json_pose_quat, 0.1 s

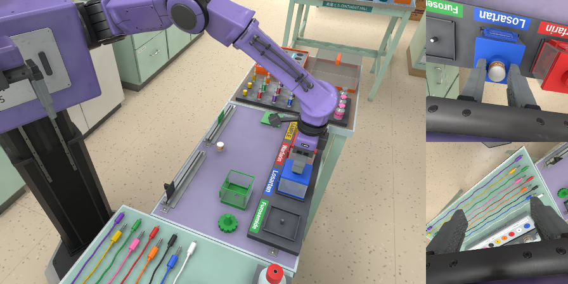R 356 -47 410, 0 0 -100, 0 100 0, 94. L 573 488 124, -2 -1 -100, -44 90 0, 33. Base. Camera 840 -46 704, -56 48 -68, 65 76 0
{"right": {"position": [0.356, -0.047, 0.410], "rotation": [0.000, 0.001, 1.000, 0.000], "gripper": 0.094}, "left": {"position": [0.573, 0.488, 0.124], "rotation": [0.009, 0.225, -0.974, 0.001], "gripper": 0.033}, "base": [0.000, 0.000, 0.000]}

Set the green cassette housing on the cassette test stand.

{"right": {"position": [0.355, -0.047, 0.410]}, "left": {"position": [0.565, 0.474, 0.139], "gripper": 0.073}}
